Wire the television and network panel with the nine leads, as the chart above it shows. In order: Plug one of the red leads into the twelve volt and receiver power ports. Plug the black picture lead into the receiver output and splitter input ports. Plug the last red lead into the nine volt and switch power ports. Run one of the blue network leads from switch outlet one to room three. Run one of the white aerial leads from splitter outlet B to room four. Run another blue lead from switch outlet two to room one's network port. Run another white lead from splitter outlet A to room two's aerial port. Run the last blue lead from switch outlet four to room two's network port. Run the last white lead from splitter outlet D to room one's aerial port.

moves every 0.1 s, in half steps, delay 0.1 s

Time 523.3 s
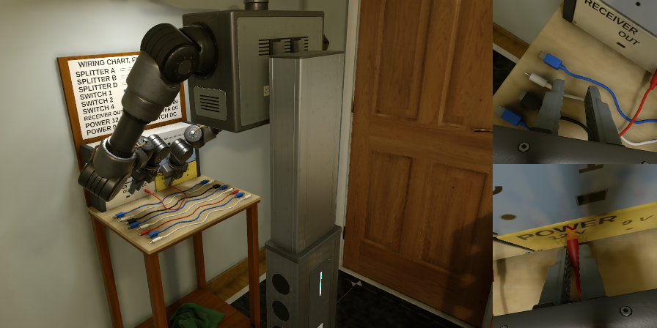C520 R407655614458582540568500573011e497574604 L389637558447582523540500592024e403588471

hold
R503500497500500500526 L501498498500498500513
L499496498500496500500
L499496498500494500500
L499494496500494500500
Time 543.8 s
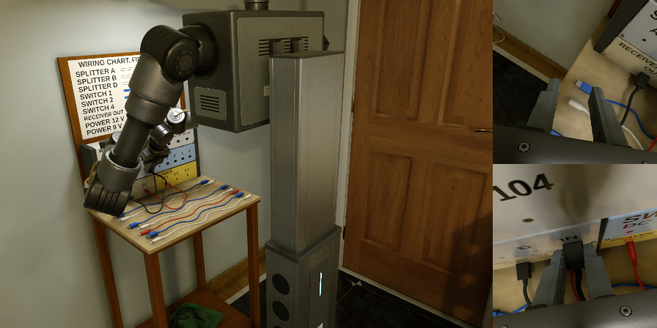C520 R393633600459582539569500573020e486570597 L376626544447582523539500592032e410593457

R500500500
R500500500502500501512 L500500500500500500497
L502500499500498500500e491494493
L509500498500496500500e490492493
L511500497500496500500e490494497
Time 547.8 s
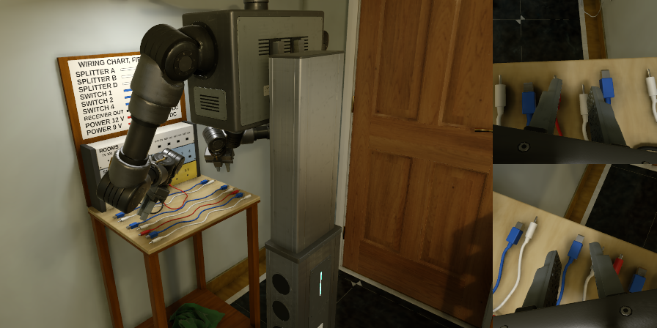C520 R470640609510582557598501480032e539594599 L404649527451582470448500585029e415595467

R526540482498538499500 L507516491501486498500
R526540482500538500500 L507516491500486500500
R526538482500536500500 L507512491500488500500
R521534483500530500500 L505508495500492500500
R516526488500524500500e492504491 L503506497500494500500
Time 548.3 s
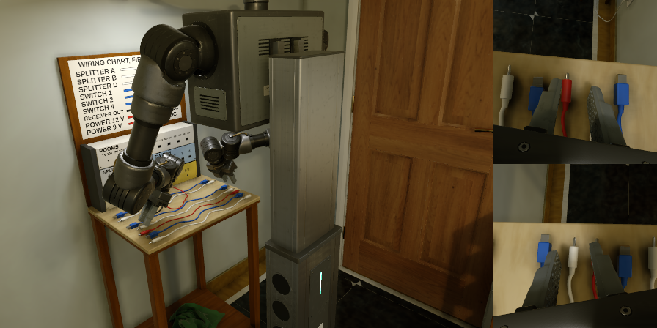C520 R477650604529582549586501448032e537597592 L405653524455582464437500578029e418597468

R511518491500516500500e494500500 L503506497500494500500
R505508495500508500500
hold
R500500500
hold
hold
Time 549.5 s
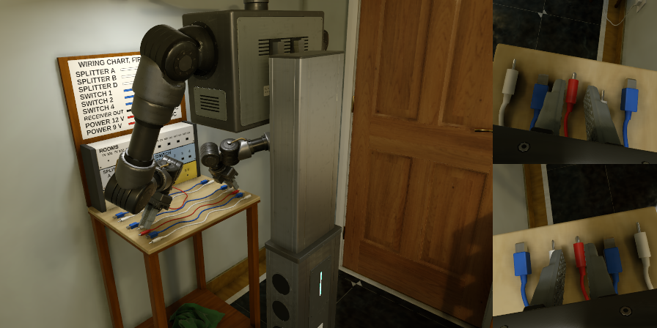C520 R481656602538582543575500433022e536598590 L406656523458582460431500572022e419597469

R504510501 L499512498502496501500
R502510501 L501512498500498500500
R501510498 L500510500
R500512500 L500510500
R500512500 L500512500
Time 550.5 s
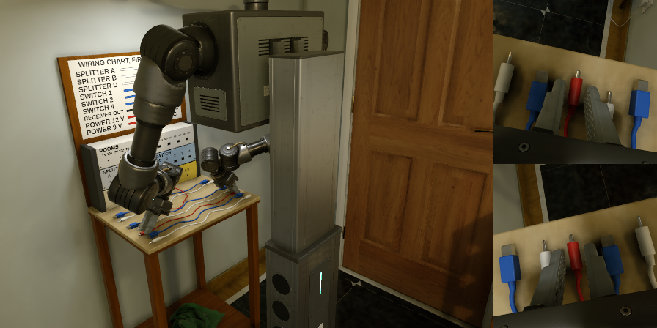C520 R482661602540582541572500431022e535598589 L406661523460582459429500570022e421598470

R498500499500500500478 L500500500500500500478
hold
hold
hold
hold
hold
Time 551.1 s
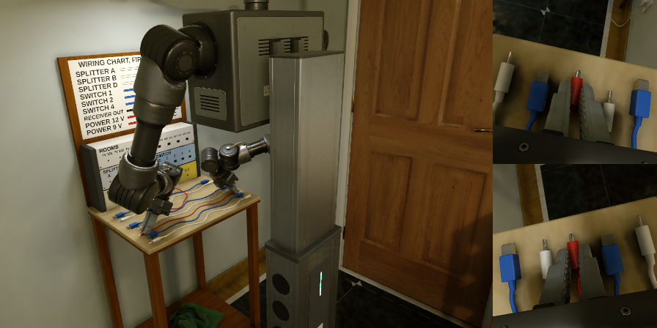C520 R481661602540582541572500431011e534598589 L406661523460582459429500570011e421598470

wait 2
R502494501 L500494500
R499488502 L500486500
R497478503500496500500 L499478502500504500500
R495470505500490500500 L496470505500510500500
R492464506500482500500 L493464510500518500500
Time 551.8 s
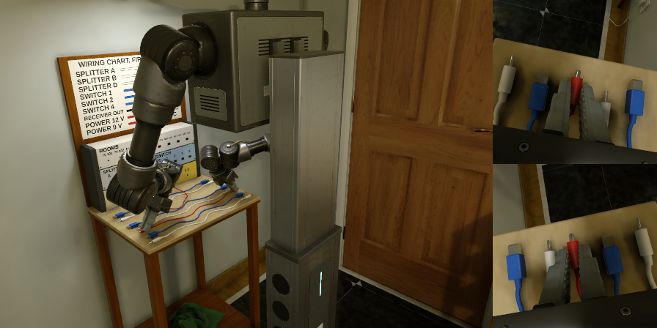C520 R481658602539582542574500432011e535598590 L406658523459582460430500572011e420598469

R487460509500476500500 L488458513500526500500
R485460510501470498500 L487458515500532500500
R482462513500464500500 L487460517500536500500
R480462513500462500500 L486462519500538500500
R480462513500462500500 L486460521500538500500
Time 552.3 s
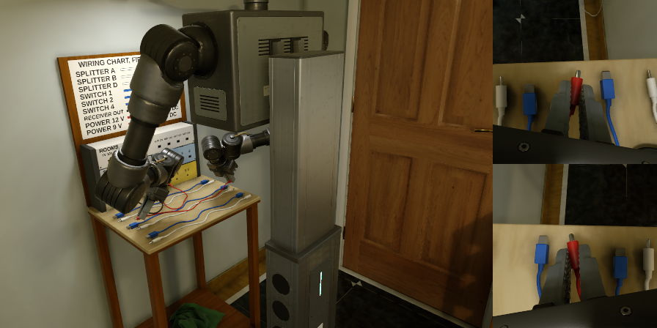C520 R477648605526582551589500454011e537595595 L403647527450582473452500587011e414595467

R480462513500462500500 L486460521500540500500
R480462511500462500500 L488460520500540500500
R480462511500464500500 L488462520499538502500
R480462511500464500500 L488462520499538502500
R480462511500464500500 L488462521500538500500
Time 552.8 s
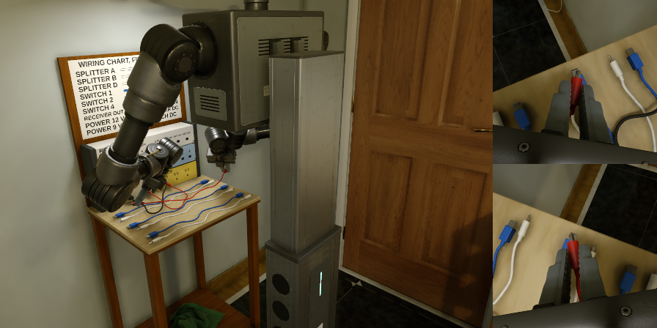C520 R472637608508582557599500487011e540592602 L400637532443582492485500599011e408592463

R478464510500462500500 L489462524500538500500e482488484
R474466511500462500500 L492466529500538500500e484490491
R467468507500462500500 L495470538500538500500
R455474506500462500500 L498478549500538500500
R446480506500462500500 L501484561500538500500
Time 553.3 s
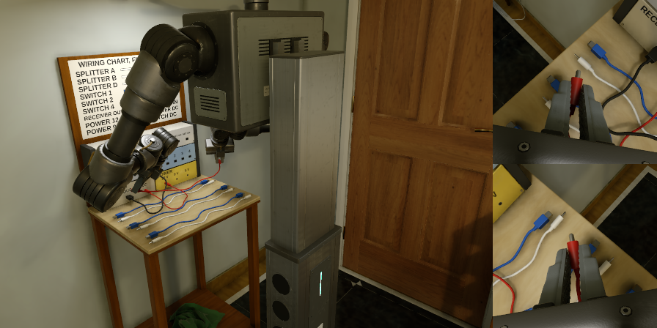C520 R464628610489582556598499521011e544590605 L398628540444582511520500598011e404590460

R436484505499462502500 L505488570500538500500
R429486503499462502500 L508490573502538501500
R427488502499464502500 L510490574502538501500
R425490500500464500500 L508490573502538501500
R429496501502464501500 L509492565501534498500
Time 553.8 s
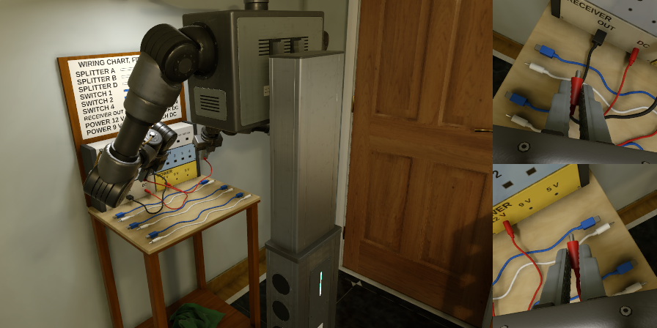C520 R447625611471582548585500552011e538592601 L399625559451582530553500585011e407591467

R435504502501468502500 L508494554500528500500
R444524507499474502500 L507494540502522501500
R454548510500480500500 L504494528502514501500
R463572512500488500500
R472586519 L499500504500502500500
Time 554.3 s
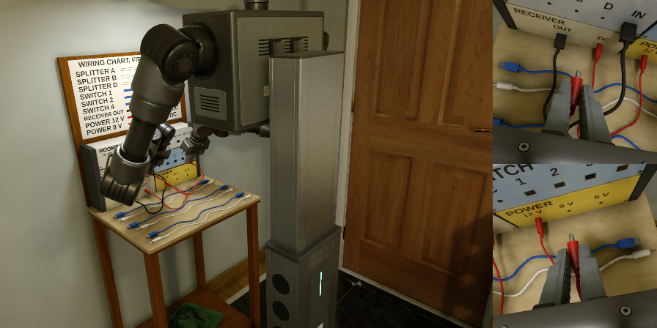C520 R431631613460582541570499571011e530592599 L401624570458582540569500573011e413594473

R476590524e478488512
R475582528
R473566528
R474548526
R480532519
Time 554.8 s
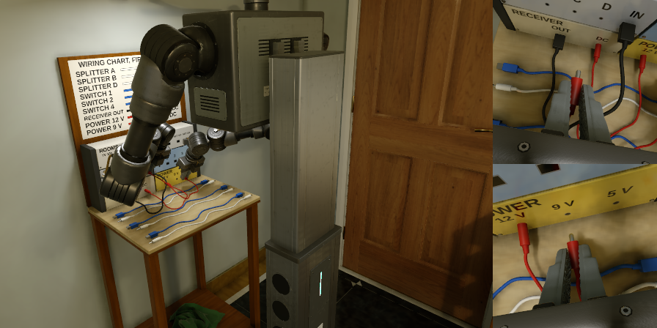C520 R424651619459582540569499572011e523589602 L401624570458582540569500572011e414594474

R487520515
R494508507
hold
R502500501
hold
hold
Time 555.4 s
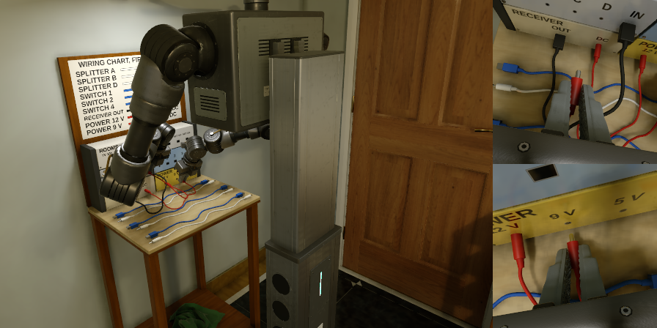C520 R421655622459582540569500572011e518588602 L401624570458582540569500572011e414594474

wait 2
R500500500
R496500501
R493500504500498500500
R491500508
R491500508
R490498506
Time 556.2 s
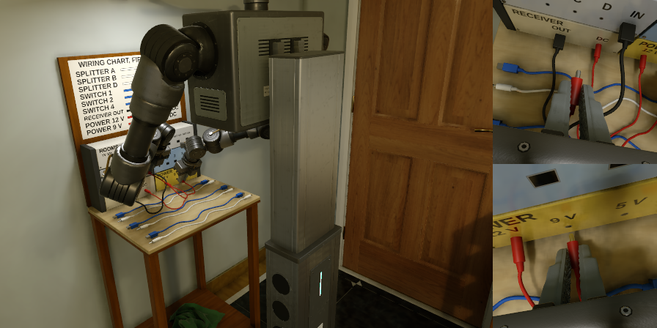C520 R420655623459582540569499573011e517587602 L401624570458582540569500572011e414594474

R490498506
R491498508
R491500508
R491500510
R488500511
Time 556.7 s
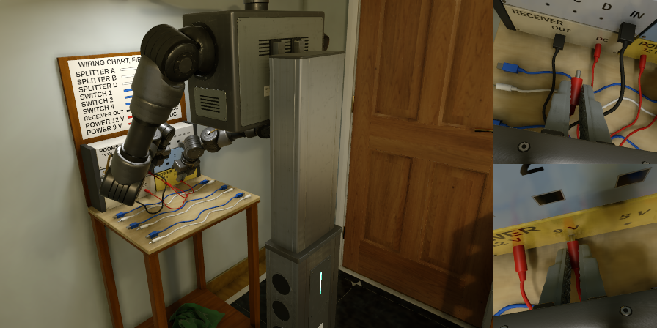C520 R418655624459582539569499573011e515586602 L401624570458582540569500572011e414594474

R485500515
R485500515
R482498518
R480498519
R481498517
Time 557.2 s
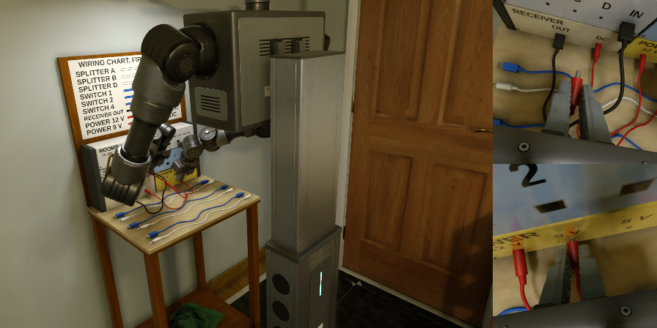C520 R417655625460583539569499573011e513585601 L401623570458582540569500572011e414594474

R497502503501500502500
hold
hold
R497502503
hold
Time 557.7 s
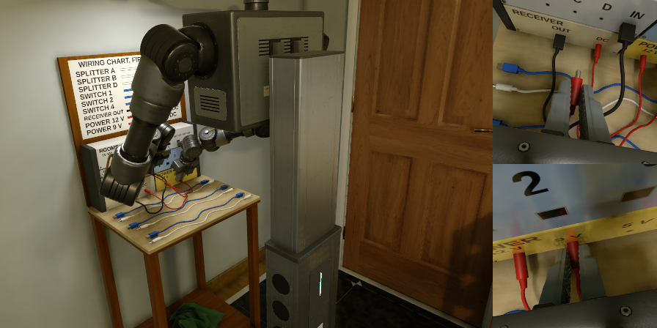C520 R417655626460583539569499573011e513585602 L401624570458582540569500572011e414594474

hold
R500500500501500502500
R501500498
R502500499499500502500
hold
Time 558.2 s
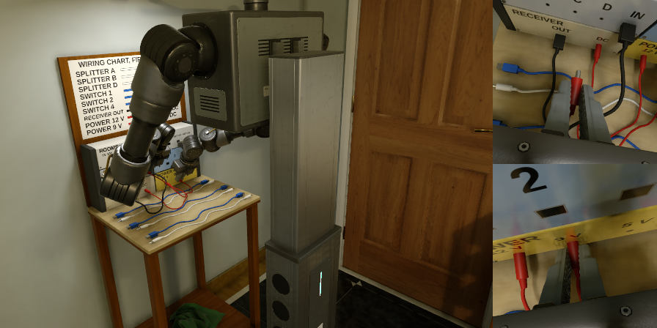C520 R417655626459582540569499573011e514586602 L401624571458582540569500572011e414594474

hold
hold
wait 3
R502500499500500500513
hold
hold
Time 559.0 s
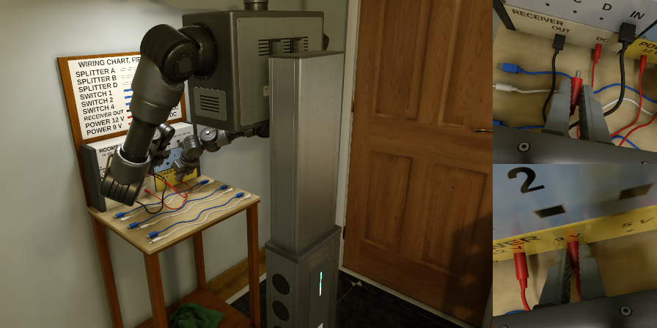C520 R417655626458582539569500573011e514586602 L401624570458582540569500572011e414594474

hold
R501496498
R503492497
R506480493 L503500505
R512466489 L511498513
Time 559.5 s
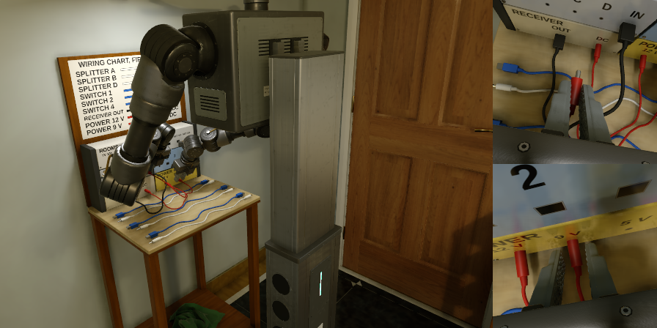C520 R418654625458582539569500573024e515586602 L401624570458582540569500572011e414594474

R520452481 L523498529
R530438473 L536498550
R536430467 L545496567
R543424460 L554496580
R546426463500502500500 L551500583
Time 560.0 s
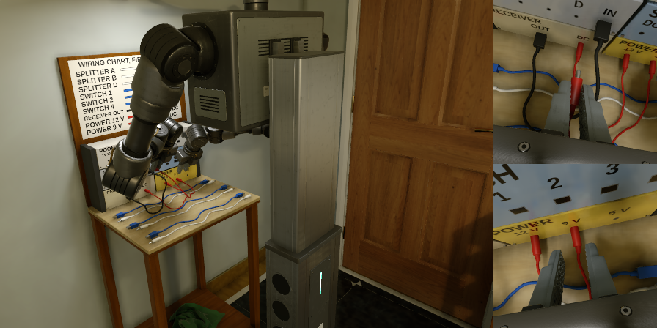C520 R424641619458582539569500573024e524588604 L407623580458582540569500572011e413591484

R551434473501506498500 L538506579
R557450491501510498500 L516518569
R557464504500516500500 L492530558
R562476524501524498500 L475536553
R573492550501530498500 L467536545
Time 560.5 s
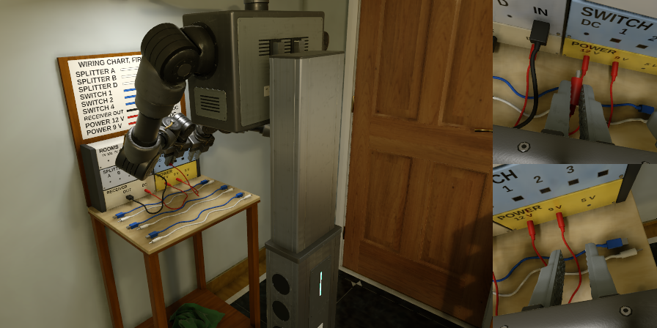C520 R438626615460582542573501568024e535594598 L414627599460582541570499571011e417585502

R575504565501532498500 L470532531
R567508563502528499500 L478522519
R553506548502524501500 L487512509
R537502531500516500500 L493504502
R522500517500510500500
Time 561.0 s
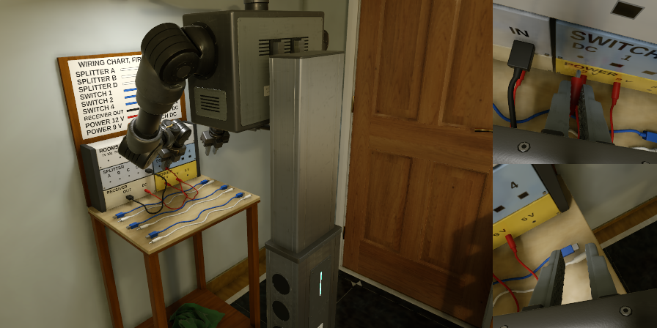C520 R456626629472582550588500548024e546593600 L408634607458582540569500572011e417580509

hold
hold
hold
hold
R500500500 L498500501
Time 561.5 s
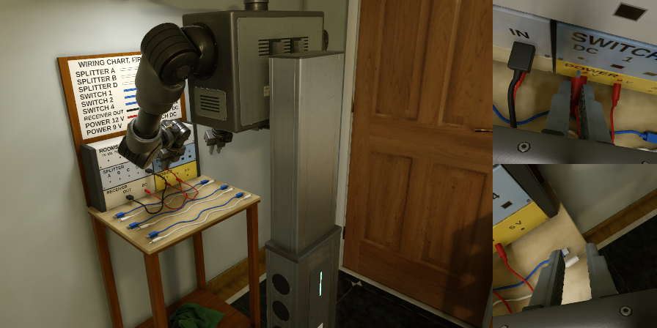C520 R458626631475582551590500544024e548593600 L408634607458582540569500572011e417580509

L495502505
L491500508
L491500508
L491500508e509500507
L493500509e509500507
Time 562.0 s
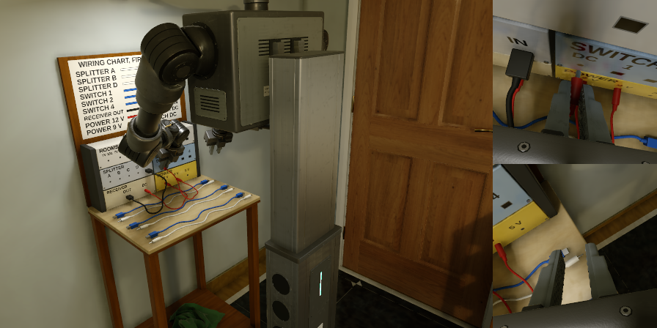C520 R458626631475582552590500544024e548593600 L406634609458582540569500572011e417580511

L494500507
L491498508500500500500
L490498507
L489498509
L488500511
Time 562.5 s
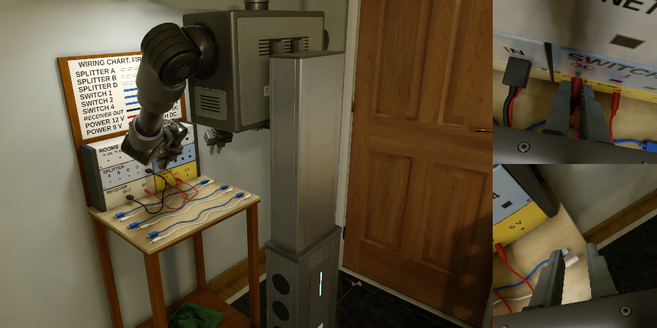C520 R459626631475582552590500544024e548593600 L405634610459582539569500572011e418579512

L485500515
L483500516
L481500517
L483500516
L480500519
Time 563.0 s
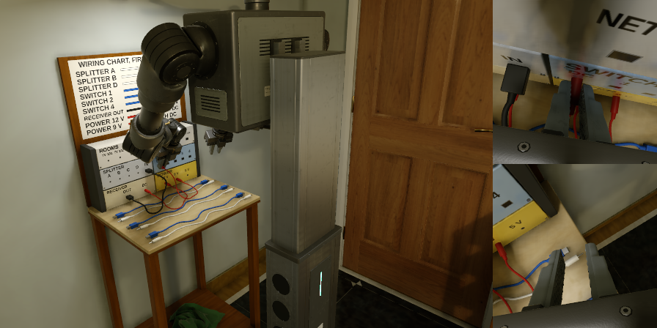C520 R459626631474582552590500544024e548593600 L403634611459583538569500572011e419578514

L477500523
L496504505500500500500
L496502505504500501500
hold
L495502505
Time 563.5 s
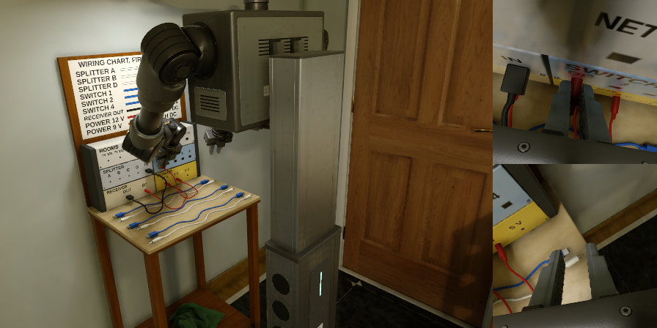C520 R458626632475582552590500544024e548593601 L403634611459583538569501572011e418578514

hold
hold
L497500503501500502500
L500500500
hold
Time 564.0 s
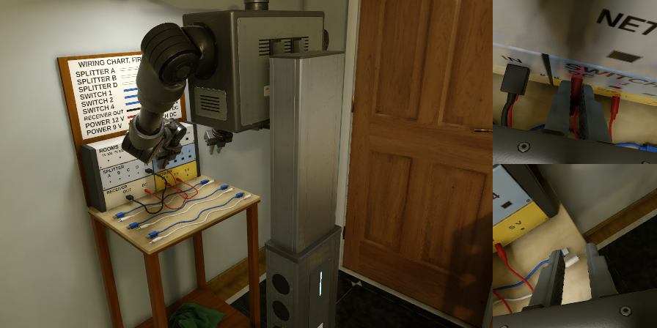C520 R458626631475582552590500544024e548593600 L403634611459583539569500572011e418578514

L500500500502500501500
hold
hold
hold
R500500500500500500508 L500500500500500500521
hold
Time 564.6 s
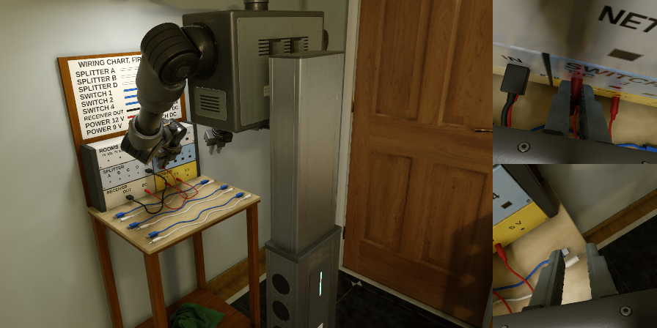C520 R458626631475582552590500544024e548593600 L403634611459582539569500572011e418578513

hold
hold
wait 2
R498500499500502500500
R497500497500504500500
R495500496500506500500
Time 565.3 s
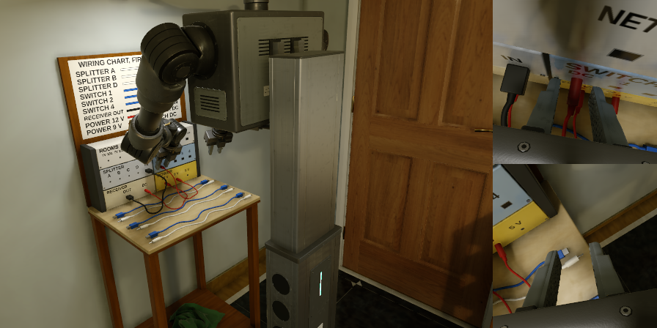C520 R458626631475582552590500544032e548593601 L403634611459582539569500572032e418578513

R493500496500508500500
R491500495500512500500 L502496499
R490502493500516500500 L503490497
R486502492500518500500 L509478492
R484502489500520500500 L517466484500498500500
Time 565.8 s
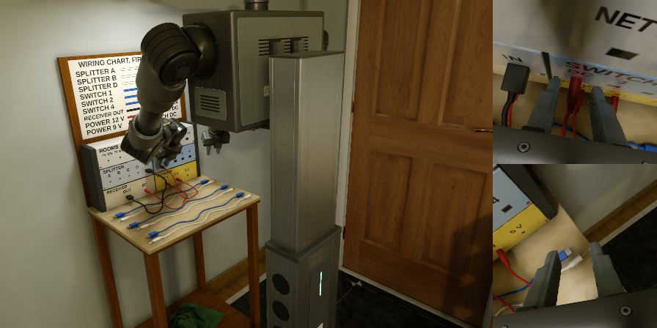C520 R456626630480582554594500535032e544592603 L404633611459582539569500572032e418578513

R482502489500522500500 L527456472500494500500
R482502489500522500500 L539454459500490500500
R482502489500522500500 L547460445500486500500
R484502489500524500500 L542474433500480500500
R486504490500524500500 L519490426500472500500
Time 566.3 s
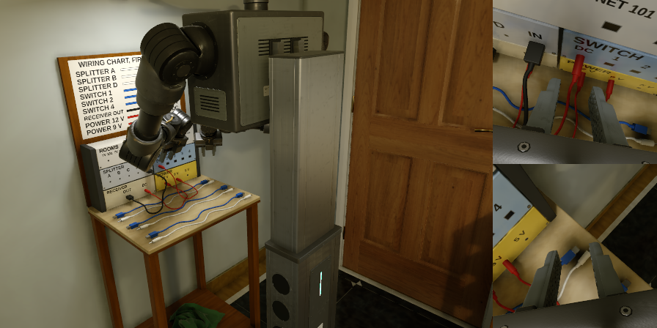C520 R452627628490582557599500516032e534590604 L412623602456582537564500577032e418583507

R486508492498522499500 L490500426498468499500
R487512494498522499500 L462508423498464499500
R487516496498524499500 L439512422500462500500
R490518499498524499500 L428514423499462502500
R493522502498522501500 L424514422498462501500
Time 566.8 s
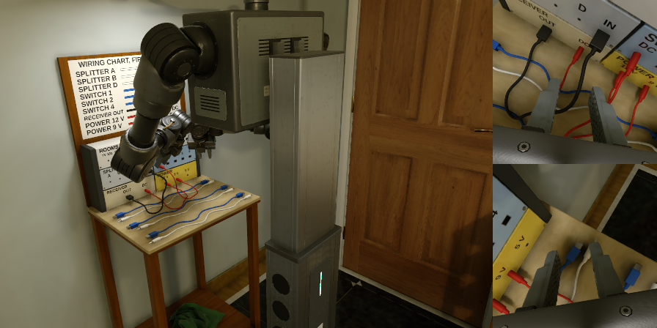C520 R448630626503582557600500495032e524589602 L407622583448582523540499592032e414587496

R495526505498522501500 L424514422498462499500
R496528505498522501500 L426514423500462500500
R496530505498524501500 L429516428500462500500
R496530505498522501500 L435520436499462502500
R496530507498522501500 L444526449499462502500
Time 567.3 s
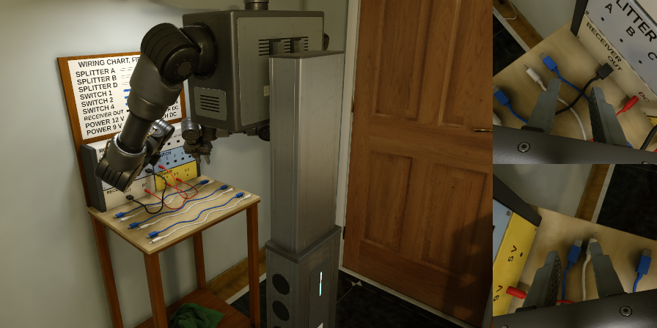C520 R447637627514584553597500474032e517588599 L388626563443582504507500600032e407588484

R496530507498522501500 L458532465500462500500
R496530507498524501500 L471538479500462500500
R496530507498522501500 L481544495500462500500
R496530507498522501500 L487548502500462500500
R496530505498522501500 L489550503500462500500
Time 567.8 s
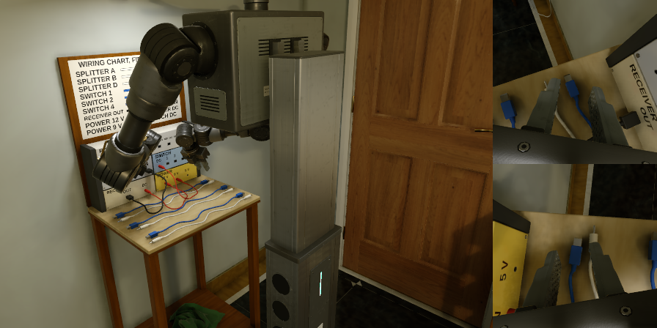C520 R446645629524585547589500454032e509587596 L377636555445582484472500596032e407587485

R496528505498522501500 L489550503500464500500
R497524503498518501500 L488550505500464500500
R495520503498514501500 L491548504500466500500
R497516503499514502500 L493542504500468500500
R499514504500510500500 L495530503500476500500
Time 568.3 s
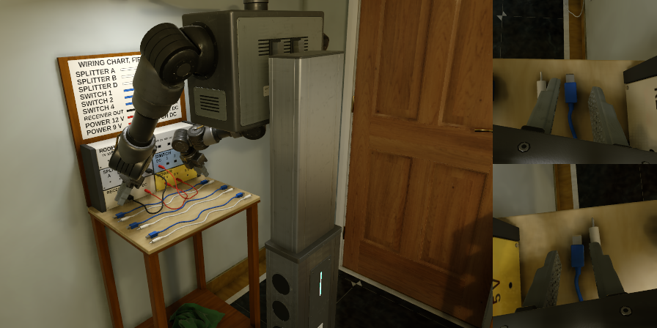C520 R445652630531586540579500439032e501584593 L374649555454582466442500581032e414585500

R499510502500508500500 L498520501500484500500
R498506499 L498512501
L500506500502498501500
hold
hold
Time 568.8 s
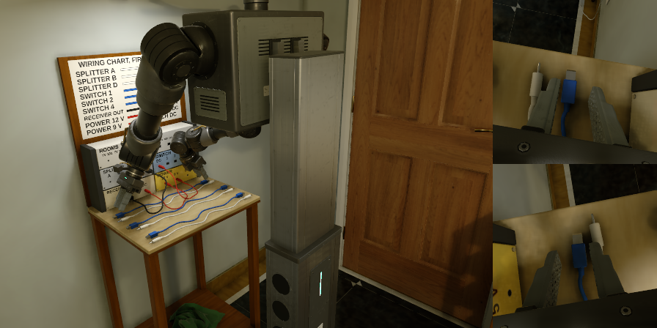C520 R444655631533586538575500434032e498583592 L373654556459582461431500573032e417581508

hold
R502500501500502500489 L500500500498498499493
R502504501498504499500 L500502500498496499500
R500508500498508499500 L502506499500494500500
R500510500499510502500 L503508497500492500500
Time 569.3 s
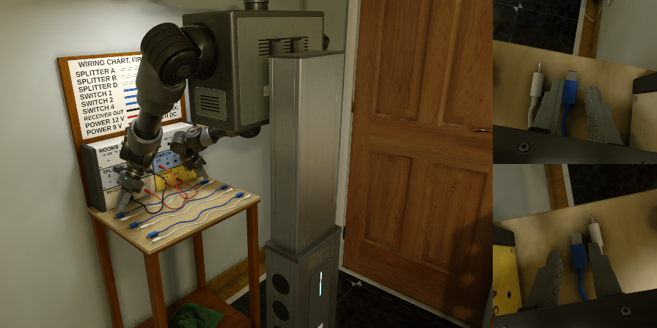C520 R445655631534587537574499433022e497582592 L373655556459582459430501571025e417581509

R500510500499512502500 L503510497500490500500
R501510498500508500500 L502510501
R501510498500504500500 L502510501499496502500
R500510500 L502510499
R500510500 L501510498500500500500
